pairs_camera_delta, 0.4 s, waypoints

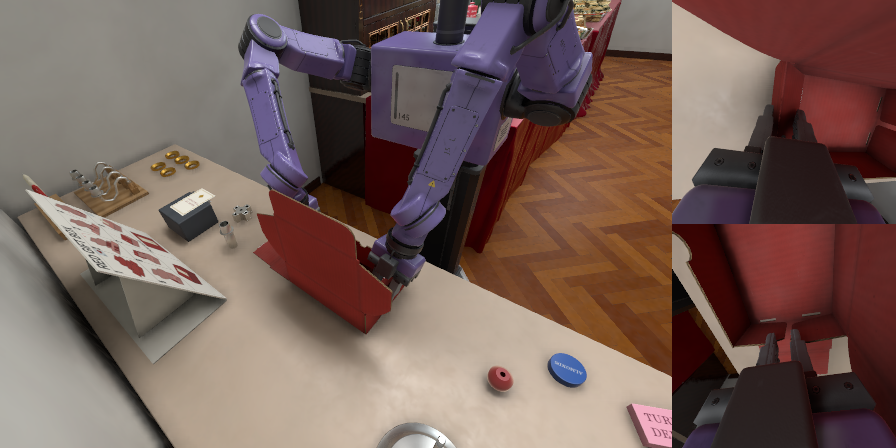R -72 44 764, 15 67 72, -63 63 -46, 21. L 95 148 654, -24 81 53, -74 -51 44, 31. Base. Camera 1393, -9 -74 -67

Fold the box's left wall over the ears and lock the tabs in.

R: position x=+1 y=+8 z=+7 rotation rx=+0.1 ry=+0.1 rz=-0.3 grip=+3 | L: position x=-1 y=+10 z=+2 rotation rx=-12.2 ry=-2.8 rz=+0.6 grip=-13 | base forward=+0 left=+0 turn_left=+0.0
